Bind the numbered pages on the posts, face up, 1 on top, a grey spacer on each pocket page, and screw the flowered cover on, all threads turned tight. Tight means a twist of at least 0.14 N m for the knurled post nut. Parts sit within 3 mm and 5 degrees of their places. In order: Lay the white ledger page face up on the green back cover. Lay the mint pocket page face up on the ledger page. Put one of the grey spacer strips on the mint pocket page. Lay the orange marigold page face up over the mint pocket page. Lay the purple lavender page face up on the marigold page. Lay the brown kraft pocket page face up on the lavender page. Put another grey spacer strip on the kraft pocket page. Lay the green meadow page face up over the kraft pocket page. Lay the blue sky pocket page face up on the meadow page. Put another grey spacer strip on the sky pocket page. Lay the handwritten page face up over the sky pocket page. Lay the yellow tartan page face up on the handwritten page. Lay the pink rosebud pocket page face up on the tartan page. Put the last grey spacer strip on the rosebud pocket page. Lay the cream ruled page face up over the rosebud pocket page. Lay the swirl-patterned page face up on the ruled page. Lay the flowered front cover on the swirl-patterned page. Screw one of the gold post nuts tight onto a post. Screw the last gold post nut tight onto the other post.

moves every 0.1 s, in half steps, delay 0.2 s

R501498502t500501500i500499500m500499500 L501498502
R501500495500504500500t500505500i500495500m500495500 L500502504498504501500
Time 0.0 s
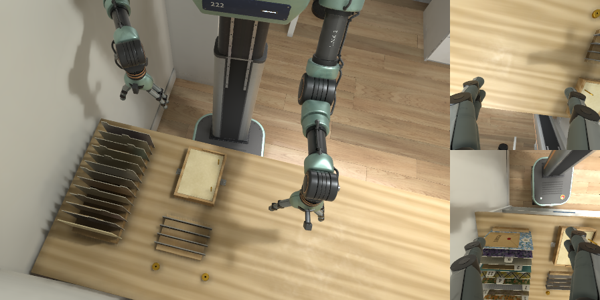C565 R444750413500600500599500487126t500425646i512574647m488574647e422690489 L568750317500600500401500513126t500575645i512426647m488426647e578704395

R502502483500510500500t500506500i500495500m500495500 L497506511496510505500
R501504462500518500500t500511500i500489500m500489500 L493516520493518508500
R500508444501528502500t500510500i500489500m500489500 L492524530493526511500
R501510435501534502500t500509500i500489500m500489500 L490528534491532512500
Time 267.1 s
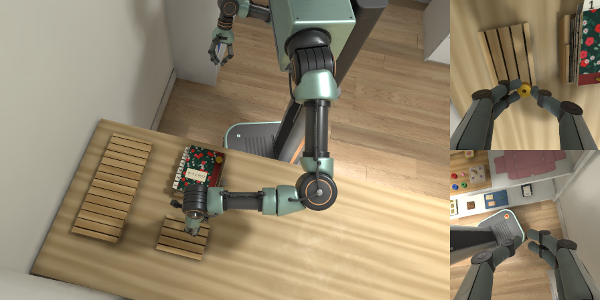C565 R509787487491592461407506535008t500487646i512512646m488512647e592751516 L491781317499600497539503592014t500517645i512487646m488485647e571710321

L545500597500456500500
L550502587500462500500
L549502576500466500500
L540502560501474502500
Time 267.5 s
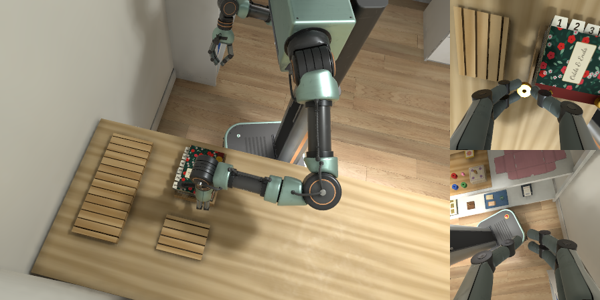C565 R510787487491592461407506535008t500487646i512512646m488512647e592751516 L498781337500600497506503600014t500517645i512487646m488485647e574711321

L527500542501482502500
L515498521
hold
hold
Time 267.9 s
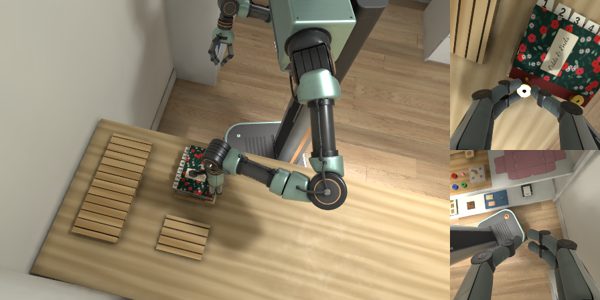C565 R510787487491592461407506535008t500487646i512512646m488512647e592751516 L506782349499600496489503599014t500517645i512487646m488485647e578709321

hold
L498500501
L497502502501500497500
L494504501
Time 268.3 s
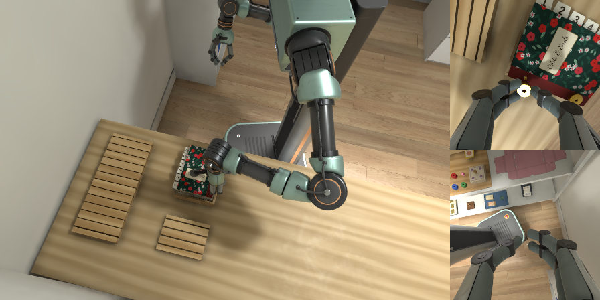C565 R510787487491592461407506535008t500487646i512512646m488512647e592751516 L506782349499600497489503599014t500517645i512487646m488485647e578709321

L491506501
L494506501
L494508501
L494508501
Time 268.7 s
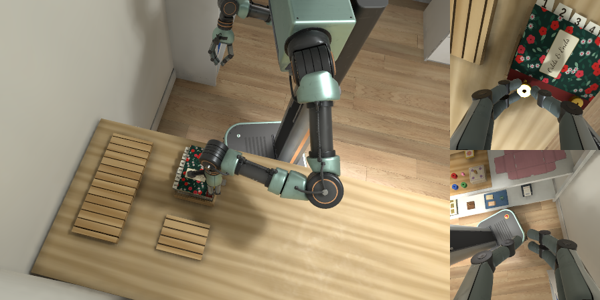C565 R510787487491592461407506535008t500487646i512512646m488512647e592751516 L504783349501600497489503599014t500517645i512487646m488485647e579716325

L497508502500498500500
L499508503
L501508502
L501508502
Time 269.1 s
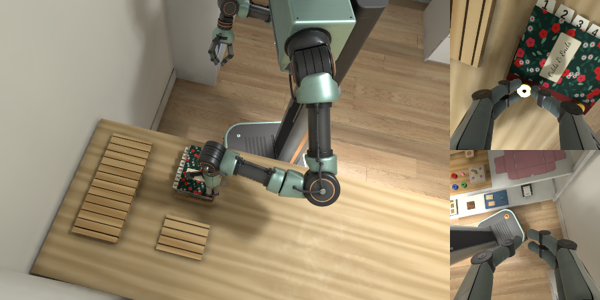C565 R510787487491592461407506535008t500487646i512512646m488512647e592751516 L503785349501600497489503599014t500517645i512487646m488485647e579722328

hold
hold
L501502502500528500500
L501502502500560500500
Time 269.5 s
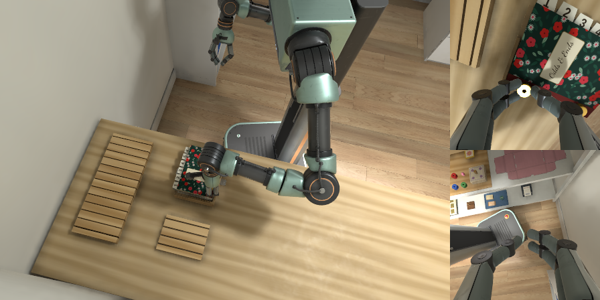C565 R510787487491592461407506535008t500487646i512512646m488512647e592751516 L503786349501600497488503599014t500517645i512487646m488485647e579724330

L503500501500588500500
L503500501500606500500
L503502501502616499500
L503502501502618499500
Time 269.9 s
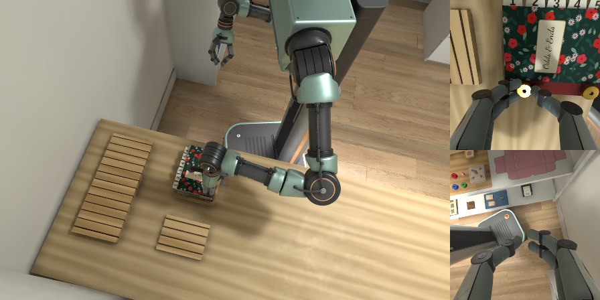C565 R510787487491592461407506535008t500487646i512512646m488512647e592751516 L503786349500600497534503594014t500517645i512487646m488485647e579724329

L503500501503618501500
L503502501501616502500
L503502501500616500500
L503500501500614500500
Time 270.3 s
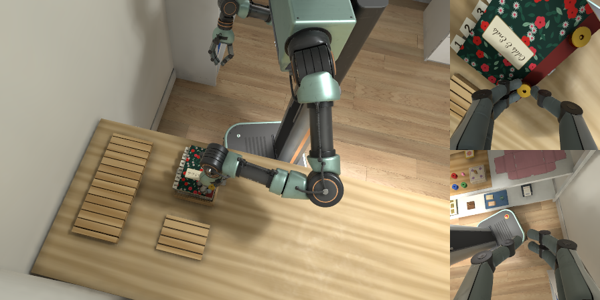C565 R510787487491592461407506535008t500487646i512512646m488512647e592751516 L503787349498600499593502536014t500517645i512487646m488485647e580719327

L503502501502618499500
L503502501502618499500
L503502501502618499500
L503502501500618500500
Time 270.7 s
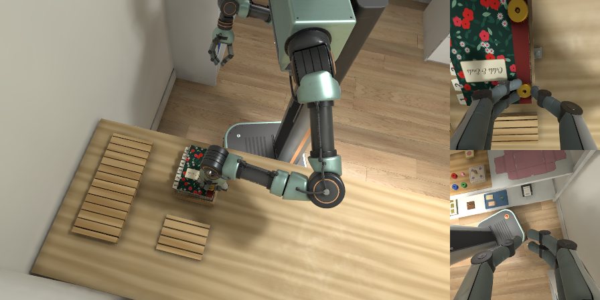C565 R510787487491592461407506535008t500487646i512512646m488512647e592751516 L503787348498600501589503455014t500517645i512487646m488485647e580717325

L502502499500616500500
L502502499502618499500
L502502499502614499500
L500502500500616500500
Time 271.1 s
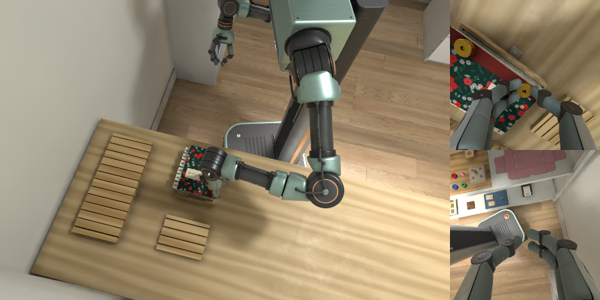C565 R510787487491592461407506535008t500487646i512512646m488512647e592751516 L503787348500600503525503403014t500517645i512487646m488485647e579717325

L501502502500618500500
L501502502500618500500
L501502502500618500500
L501502502500618500500
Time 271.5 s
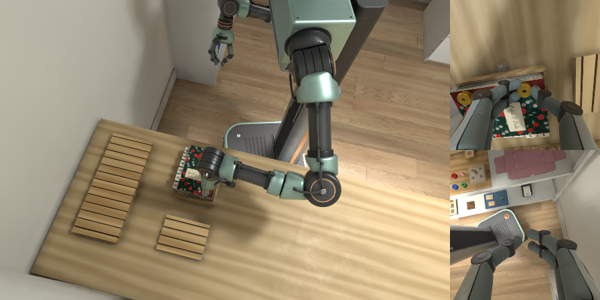C565 R510787487491592461407506535008t500487646i512512646m488512647e592751516 L503787348502600503445503417014t500517645i512487646m488485647e578721327

L501502502502616499500
L501502502500610500500t500488496i500509497m500510497
L501502502500572500500t500496499i500503499m500503499
Lt500501500i500499500m500499500
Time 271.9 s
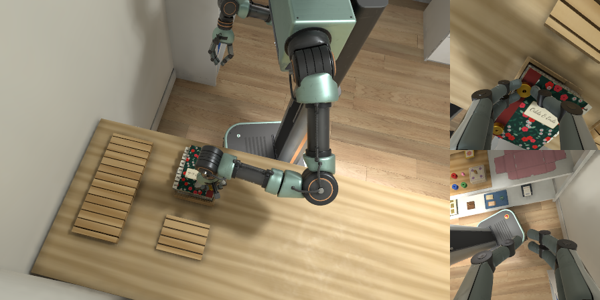C565 R510787487491592461407506535008t500487646i512512646m488512647e592751516 L503787348504600501401504486014t500517645i512487646m488485647e578724329

Lt500502500i500498500m500498500
L502502499500494500500t500503500i500497500m500497500
L502500499500472500500t500503500i500496500m500497500
L503498501498446501500t500503500i500497500m500497500
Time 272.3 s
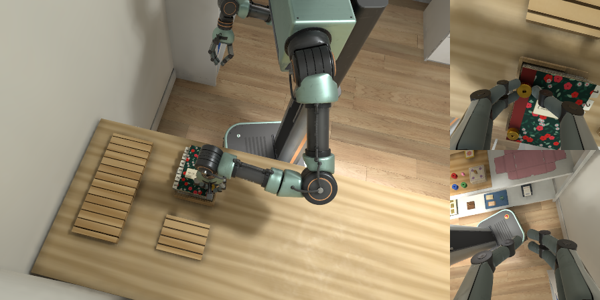C565 R510787487491592461407506535008t500487646i512512646m488512647e592751516 L503787348504600500400504506018t500519645i512485647m488483647e578725330

L503498501499418503500
L504498502499394503500
L503496501498386501500
L501496502498384501500t500499500i500498500m500499500
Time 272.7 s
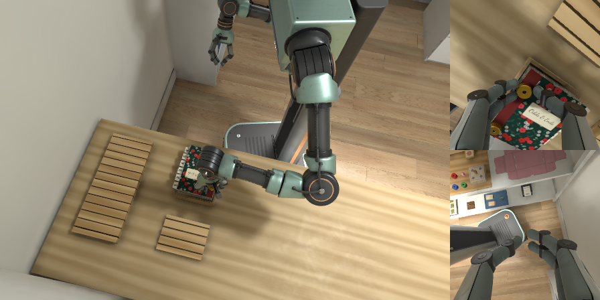C565 R510787487491592461407506535008t500487646i512512646m488512647e592751516 L503787348502600501408503461024t500522645i512481647m488480647e578723329

L501498502498386501500
L504498502498384501500
L504496502497384499500t500501500
L501496502497386499500t500501500
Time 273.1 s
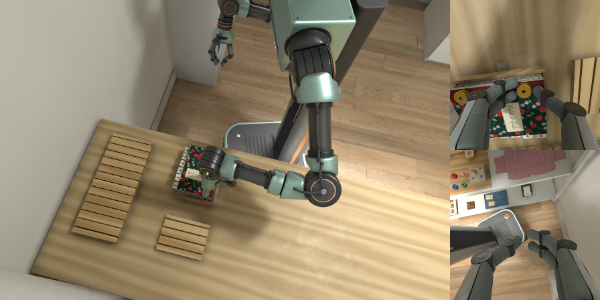C565 R510787487491592461407506535008t500487646i512512646m488512647e592751516 L503787348501600501469501405025t500522645i512480647m488479647e579721327

L501498502497386499500
L501498502498382501500
L502498503498384501500
L502498503500386500500
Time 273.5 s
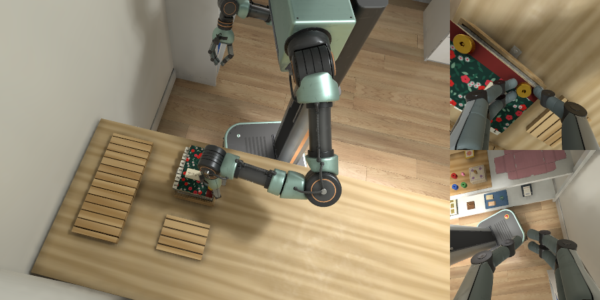C565 R510787487491592461407506535008t500487646i512512646m488512647e592751516 L503787348501600500550500413026t500522645i512479647m488479647e579721327

L502498503500382500500
L501498502500384500500
L501498502498386501500
L501498502498384501500
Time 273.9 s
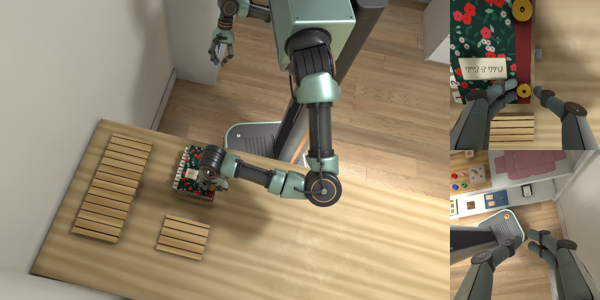C565 R510787487491592461407506535008t500487646i512512646m488512647e592751516 L503787348501600500598499480026t500522645i512479647m488479647e579721327

L502498503500384500500
L502498503500386500500
L501498502500382500500
L499498503500382500500
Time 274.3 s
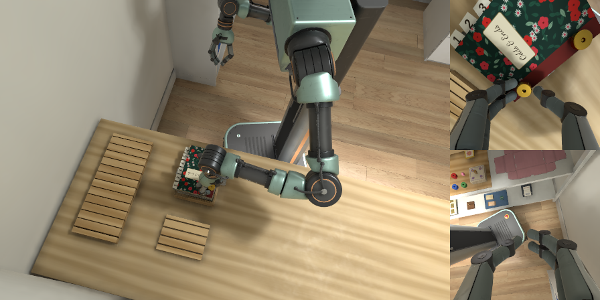C565 R510787487491592461407506535008t500487646i512512646m488512647e592751516 L503787349501600500581499559026t500522645i512479647m488479647e579721327

L499498503499384498500
L499498503497382499500
L500498500498384501500
L501498502498382501500t500496500i500504500m500505500
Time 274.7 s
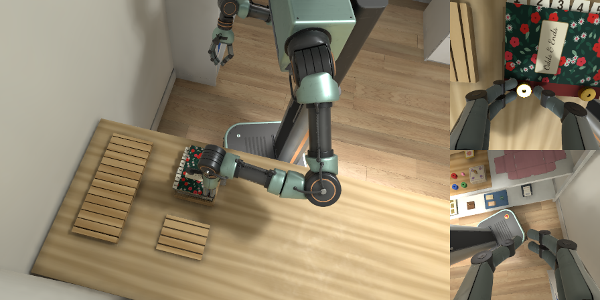C565 R510787487491592461407506535008t500487646i512512646m488512647e592751516 L503787349501600501509499600026t500522645i512479647m488479647e579722328

L501498502500386500500t500495500i500505500m500506500
L501498502500392500500t500495500i500505500m500506499
L502498499500430500500t500495500i500505500m500506499
Lt500499500i500501500m500501500
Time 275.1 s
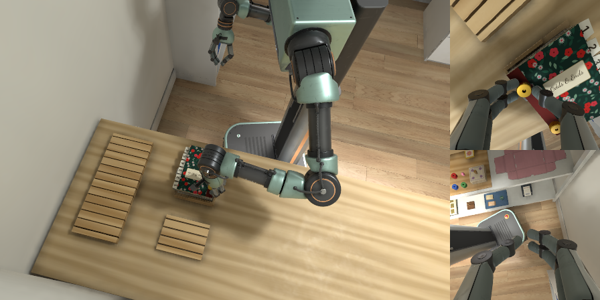C565 R510787487491592461407506535008t500487646i512512646m488512647e592751516 L503787349500600500432500573019t500519646i512483647m488483647e579722328

L501498502t500494497i500504498m500505498
Lt500488495i500508497m500509497
Li500508497
Li500508497
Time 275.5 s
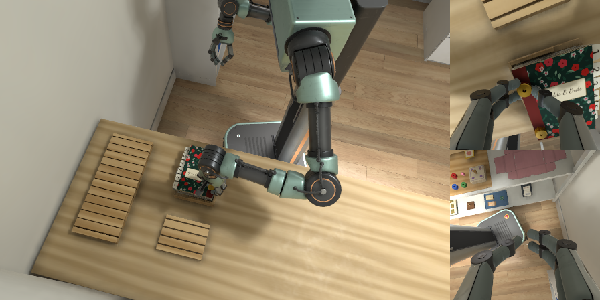C565 R510787487491592461407506535008t500487646i512512646m488512647e592751516 L503787349500600500418500557015t500517645i512485646m488485647e579721328

L501498502500504500500t500489496m500508497
L503498501500526500500
L503498501500556500500
L503498501499586498500
L503498501500604500500t500487495i500509497m500509497
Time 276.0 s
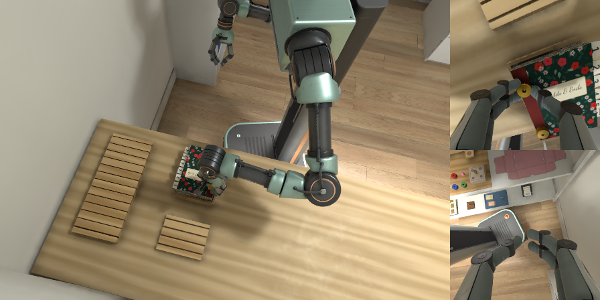C565 R510787487491592461407506535008t500487646i512512646m488512647e592751516 L503787349500600501423500563014t500517645i512485646m488486646e579722328

L503498501500614500500t500489495i500508497m500508497
L503498501500618500500t500487495i500509497m500509497
L503498501500616500500t500485494i500510496m500510496
L502498499500618500500t500489496i500507498m500507498
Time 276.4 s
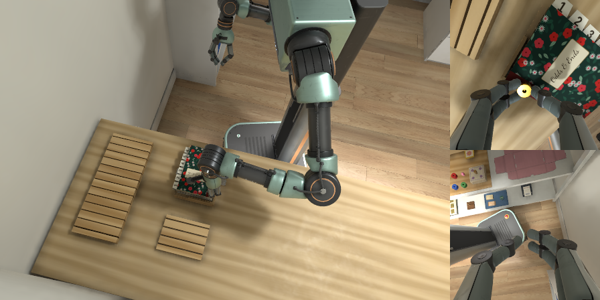C565 R510787487491592461407506535008t500487646i512512646m488512647e592751516 L503787349501600500472500596014t500517645i512486646m488486646e579722328

L502498499500616500500
L502498499500618500500t500487495i500509497m500508497
L502498499500618500500t500486494i500510496m500510496
L502498499500614500500t500484493i500512495m500511495
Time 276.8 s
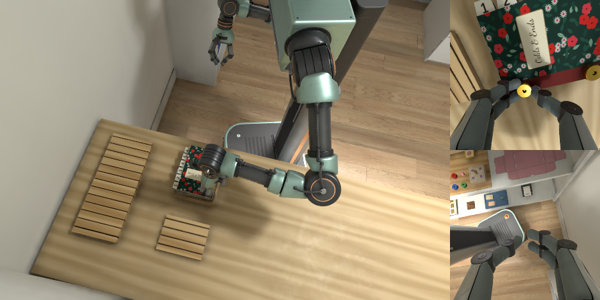C565 R510787487491592461407506535008t500487646i512512646m488512647e592751516 L503787348501600499553500585014t500517645i512485646m488486646e579722328

L501498497500616500500
L499498498500618500500i500511496m500511496
L500498500499618498500
L500498500499616498500
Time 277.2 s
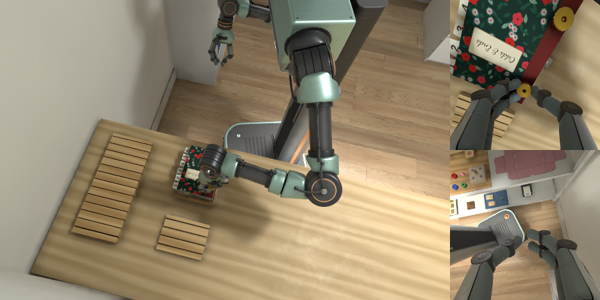C565 R510787487491592461407506535008t500487646i512512646m488512647e592751516 L503787348500600499600500507013t500517645i512486646m488487646e579721327

L500498500500616500500
L498498501500616500500t500489496i500508497m500507497
L498498501500616500500m500508497
L498498501500616500500t500487495i500510497m500509497
